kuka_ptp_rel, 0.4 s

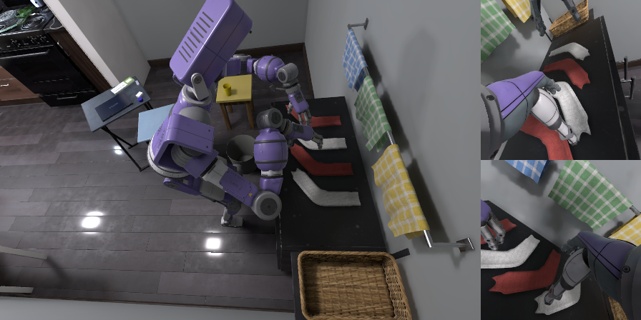R joints 79 28 -54 134 22 -112 66, 462 -58 972, 15 0 -99, 99 -1 15, 96, tips 15 -11 123, 21 104 125, 4 105 125, -12 105 122. L joints 62 53 -37 117 72 -69 -14, 458 152 882, 0 0 -100, -52 86 0, 96, tips 15 11 123, 21 -104 125, 4 -105 125, -13 -105 122. Torso joints 408. Base. Camera 338 -596 1750, -14 52 -84, 99 3 -15

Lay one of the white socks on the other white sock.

R: PTP_REL {A1 1.25, A2 -5.11, A3 -1.29, A4 -11.82, A5 -0.72, A6 5.38, A7 -2.25}
R: GRIP(61.9)
R: SET_thumb({thumb_x 0.2, thumb_y 16.5, thumb_z 0.3})
R: SET_index({index_x -0.1, index_y -16.8, index_z 0.3})
R: SET_middle({middle_x 0.0, middle_y -17.2, middle_z 0.0})
R: SET_ring({ring_x 0.1, ring_y -17.4, ring_z 0.0})
L: PTP_REL {A1 -0.73, A2 -0.29, A3 -0.36, A4 -0.35, A5 -0.78, A6 0.75, A7 -0.34}
L: GRIP(61.5)
L: SET_thumb({thumb_x 0.2, thumb_y -16.8, thumb_z 0.3})
L: SET_index({index_x -0.1, index_y 16.8, index_z 0.3})
L: SET_middle({middle_x 0.0, middle_y 17.1, middle_z 0.0})
L: SET_ring({ring_x 0.1, ring_y 17.4, ring_z 0.0})
